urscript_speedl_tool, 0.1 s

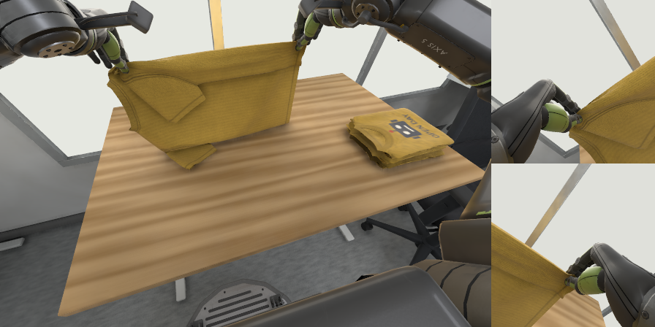R 135 162 546, -13 87 47, -25 -49 83, 0, tips 16 40 125, 21 53 126, 6 51 125, -13 47 121, -27 49 109. L -263 165 425, -15 87 47, 24 49 -84, 0, tips 16 -37 125, 21 -53 126, 7 -52 127, -13 -47 122, -28 -49 109. Base. Head -15 49. Camera 437, 0 76 65, 100 0 0

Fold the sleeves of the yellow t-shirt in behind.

speedl(in_tool([0.000, 0.046, 0.128, 0.00, 0.00, 0.00]), a=5) # right
rq_move(255) # right
set_thumb([0.000, 0.000, 0.000]) # right
set_index([0.000, 0.000, 0.000]) # right
set_middle([0.000, 0.000, 0.000]) # right
set_ring([0.000, 0.000, 0.000]) # right
set_little([0.000, 0.000, 0.000]) # right
speedl(in_tool([0.013, -0.045, 0.135, 0.00, 0.00, 0.00]), a=5) # left
rq_move(255) # left
set_thumb([0.000, 0.000, 0.000]) # left
set_index([0.000, 0.000, 0.000]) # left
set_middle([0.000, 0.000, 0.000]) # left
set_ring([0.000, 0.000, 0.000]) # left
set_little([0.000, 0.000, 0.000]) # left
set_base([0.000, 0.000, 0.00])
set_head([0.00, 0.00])
